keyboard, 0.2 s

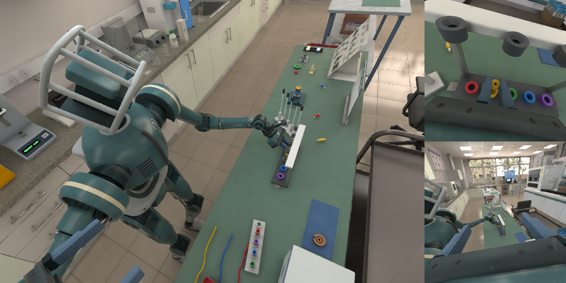R -190 321 78, 62 10 78, 78 -15 -60, 110. L 292 857 653, 70 60 -38, -48 0 -88, 15. Base. Camera 924, -9 75 65, 99 12 0

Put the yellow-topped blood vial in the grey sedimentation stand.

L> f7 x5
